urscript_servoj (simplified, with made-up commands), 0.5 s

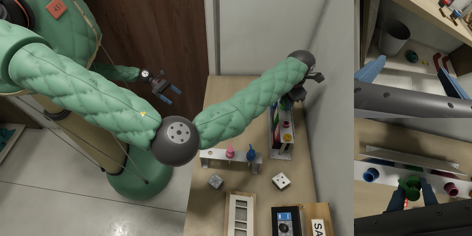R joints 65 25 -81 71 68 -81 28, 902 -107 953, 0 0 -100, 31 -95 0, 31. L joints -39 -4 1 113 63 -30 123, 397 129 756, 79 -43 -44, -31 -89 33, 110. Torso joints 919. Base. Camera 640 -683 1693, -19 57 -80, 98 8 -17
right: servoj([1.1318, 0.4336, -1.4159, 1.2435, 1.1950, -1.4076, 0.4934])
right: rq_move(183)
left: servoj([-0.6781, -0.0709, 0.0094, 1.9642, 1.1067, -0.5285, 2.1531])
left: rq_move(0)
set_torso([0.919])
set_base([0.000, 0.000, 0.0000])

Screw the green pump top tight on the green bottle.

right: servoj([1.0728, 0.4202, -1.3102, 1.2404, 1.1219, -1.4661, 1.5313])
right: rq_move(206)
left: servoj([-0.6784, -0.0714, 0.0098, 1.9656, 1.1052, -0.5294, 2.1543])
set_base([0.000, 0.000, 0.0001])
